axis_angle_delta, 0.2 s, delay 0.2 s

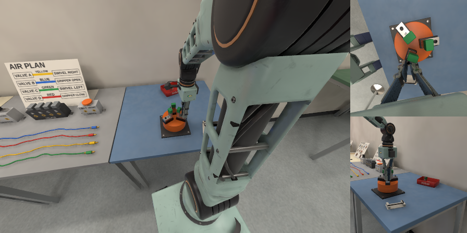R 383 -80 944, 0 0 -100, 99 -11 0, 10. Base. Camera -5 109 1390, 64 -22 -74, -33 -94 0

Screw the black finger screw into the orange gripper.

position: 0.0 0.0 0.0; rotation: 0.00 0.00 -1.00 45.9; gripper: 0.0
